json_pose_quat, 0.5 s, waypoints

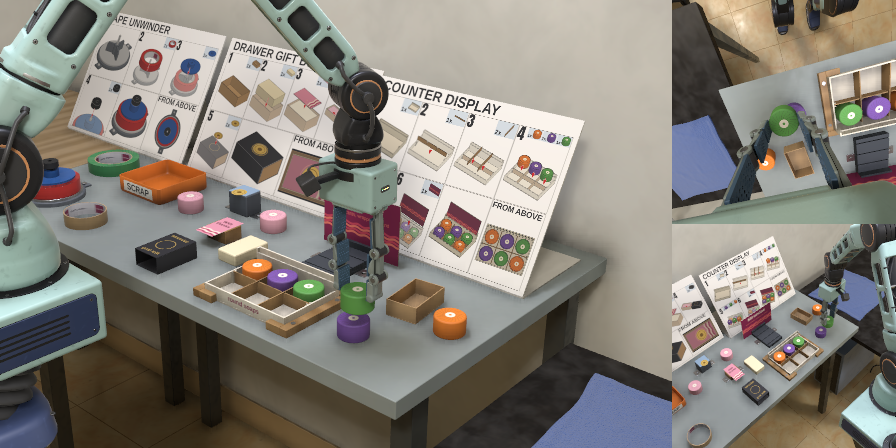R 458 -195 106, 1 -1 -100, -6 100 -1, 47. Base. Camera -462 -1049 739, 66 64 -40, 70 -71 0
{"arm": {"position": [0.458, -0.195, 0.106], "rotation": [0.004, -0.029, 1.000, -0.004], "gripper": 0.047}, "base": [0.000, 0.000, 0.000]}

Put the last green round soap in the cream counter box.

{"arm": {"position": [0.434, -0.010, 0.101], "rotation": [0.003, -0.029, 1.000, 0.001], "gripper": 0.038}}
